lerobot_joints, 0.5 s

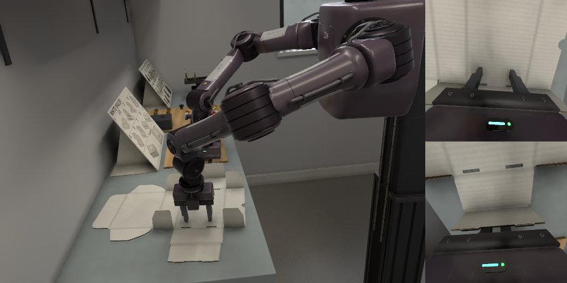R joints 82 33 -116 82 -59 -3 51, 497 -195 875, 0 0 -100, 100 -1 0, 14. L joints 77 26 -109 78 -53 2 51, 504 77 877, 0 -23 -97, -100 1 0, 60. Torso joints 849. Base. Camera 356 945 1476, 9 -92 -38, -99 -6 -8
{"right_j1.pos": 82.4, "right_j2.pos": 33.2, "right_j3.pos": -116.0, "right_j4.pos": 82.2, "right_j5.pos": -59.0, "right_j6.pos": -2.5, "right_j7.pos": 50.6, "right_grip.pos": 13, "left_j1.pos": 77.0, "left_j2.pos": 26.3, "left_j3.pos": -108.6, "left_j4.pos": 77.8, "left_j5.pos": -53.2, "left_j6.pos": 2.1, "left_j7.pos": 51.2, "left_grip.pos": 55, "t1.pos": 848.5, "forward.pos": 0.0, "left.pos": 0.0, "turn_left.pos": 0.0}

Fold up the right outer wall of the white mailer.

{"right_j1.pos": 83.9, "right_j2.pos": 37.9, "right_j3.pos": -113.2, "right_j4.pos": 86.4, "right_j5.pos": -56.8, "right_j6.pos": 1.6, "right_j7.pos": 49.3, "right_grip.pos": 13, "left_j1.pos": 75.4, "left_j2.pos": 25.4, "left_j3.pos": -109.3, "left_j4.pos": 75.5, "left_j5.pos": -51.4, "left_j6.pos": 2.3, "left_j7.pos": 50.0, "left_grip.pos": 55, "t1.pos": 853.0, "forward.pos": 0.0, "left.pos": 0.0, "turn_left.pos": 0.0}
